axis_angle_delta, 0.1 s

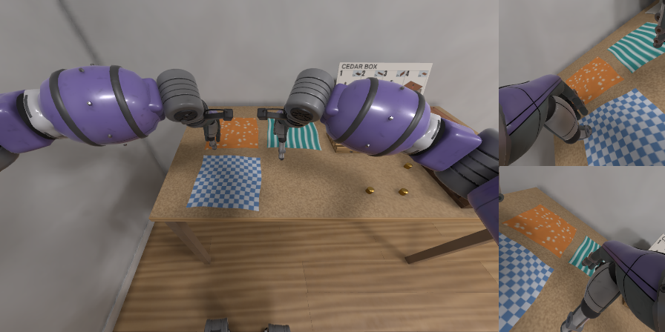R 553 -92 185, 0 0 -100, 100 -1 0, 96, tips 15 -13 123, 21 103 125, 4 106 125, -13 107 122. L 554 107 186, 1 0 -100, -100 1 -1, 18, tips 15 -30 124, 21 -64 125, 4 -64 125, -12 -63 122. Base. Head 0 49. Camera 160 0 523, 66 0 -75, 0 -100 0

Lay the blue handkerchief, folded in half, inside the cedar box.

right position: 0.0 0.0 0.0; thumb: 0.0 0.0 0.0; index: 0.0 0.3 -0.1; middle: 0.0 0.1 -0.1; ring: 0.0 0.0 0.0
left position: 0.0 0.0 0.0; gripper: 1.9; thumb: 0.0 0.0 0.0; index: 0.0 0.0 0.0; middle: 0.0 0.0 0.0; ring: 0.0 0.0 0.0
base: 0.0 1.8 0.0
head: 0.1 0.0
